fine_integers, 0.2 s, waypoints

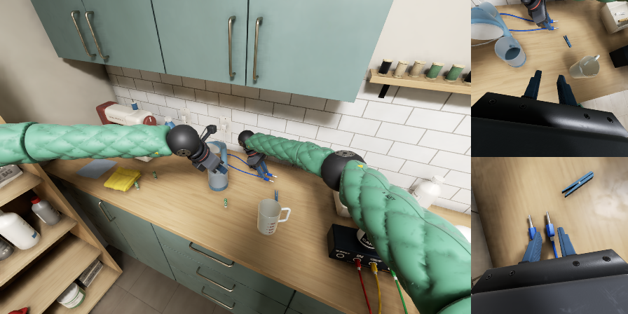R 937 -57 40, -22 -48 -85, -91 42 0, 32. L 692 124 277, 43 -38 -82, -67 -74 -1, 32. Base. Head 6 38. Camera 154 15 755, 78 8 -62, 10 -99 0
93675,-5723,3980,14221,-22268,4129,3216,69188,12441,27691,26202,-10107,8369,3204,0,0,0,1032,6550

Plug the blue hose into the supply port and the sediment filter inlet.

93307,-6521,1355,14314,-22174,4089,3216,69169,12362,27675,26198,-10107,8378,3204,30,-21,7,1012,6550
